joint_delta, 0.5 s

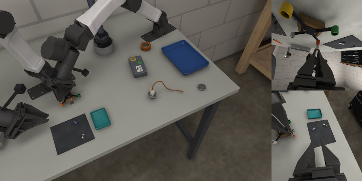R joints -56 12 121 70 49 35, 274 -380 82, 37 63 -69, 93 -27 25, 22. L joints 76 50 58 26 90 -1, 207 -304 58, 17 -71 -68, 98 22 1, 7. Camera 775 -338 691, -53 35 -78, 58 81 -3

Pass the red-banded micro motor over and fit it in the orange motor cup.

L500496541455500500493
